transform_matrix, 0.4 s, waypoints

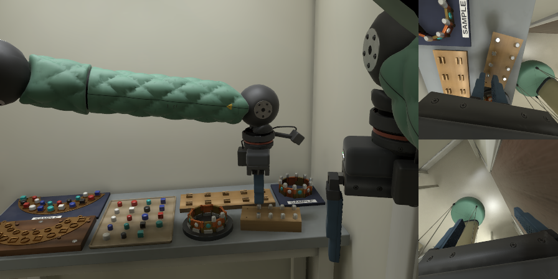R 354 -412 1018, 0 0 -100, 0 -100 0, 110. L 748 -216 879, 0 0 -100, -99 -11 0, 15. Base. Camera -13 -324 1256, 92 26 -30, 26 -96 -6
right matrix: 1.000 0.000 -0.002 0.354 0.000 -1.000 0.002 -0.412 -0.002 -0.002 -1.000 1.018; gripper: 0.110
left matrix: 0.108 -0.994 0.003 0.748 -0.994 -0.108 0.005 -0.216 -0.004 -0.003 -1.000 0.879; gripper: 0.015
base: 0.000 0.000 0.000

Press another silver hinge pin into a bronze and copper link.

right matrix: 1.000 0.000 -0.001 0.354 0.000 -1.000 0.001 -0.413 -0.001 -0.001 -1.000 1.018
left matrix: 0.109 -0.994 0.005 0.748 -0.994 -0.109 0.003 -0.217 -0.003 -0.006 -1.000 0.877
